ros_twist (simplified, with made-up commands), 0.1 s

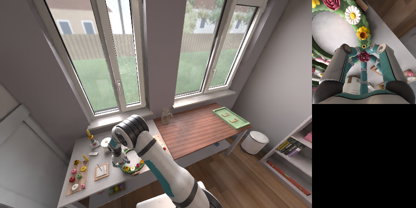R 503 327 80, 0 0 -100, 14 99 0, 27, tips 0 -20 147, 21 -6 146, 13 18 147, -13 18 146, -19 -6 146. Camera 27 166 964, 79 -22 -57, -26 -96 0

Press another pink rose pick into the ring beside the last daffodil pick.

twist: {linear: {x: -0.005, y: -0.004, z: -0.069}, angular: {x: 0.00, y: 0.00, z: 0.00}}
gripper: {position: 0.012}
thumb: {thumb_x: 0.000, thumb_y: 0.000, thumb_z: 0.000}
index: {index_x: 0.000, index_y: 0.000, index_z: 0.000}
middle: {middle_x: 0.000, middle_y: 0.000, middle_z: 0.000}
ring: {ring_x: 0.000, ring_y: 0.000, ring_z: 0.000}
little: {little_x: 0.000, little_y: 0.000, little_z: 0.000}
